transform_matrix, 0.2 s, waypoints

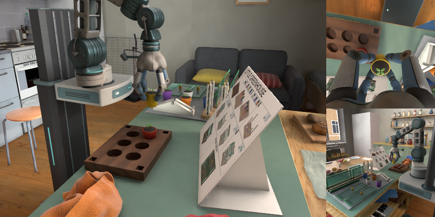R 420 -174 956, 0 1 -100, 51 86 1, 45, tips 0 -32 157, 32 0 158, 0 32 157, -32 0 157. Base. Camera 795 -989 1234, -35 87 -35, 93 38 1
matrix: -0.859 0.512 -0.001 0.420 0.512 0.859 0.007 -0.174 0.004 0.006 -1.000 0.956; gripper: 0.045; thumb: 0.000 -0.032 0.157; index: 0.032 0.000 0.158; middle: 0.000 0.032 0.157; ring: -0.032 0.000 0.157
base: 0.000 0.000 0.000

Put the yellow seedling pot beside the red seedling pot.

matrix: -0.860 0.510 0.005 0.433 0.510 0.860 0.001 -0.228 -0.004 0.004 -1.000 0.955; gripper: 0.030; thumb: 0.000 -0.025 0.155; index: 0.019 0.000 0.153; middle: 0.000 0.019 0.153; ring: -0.021 0.000 0.153
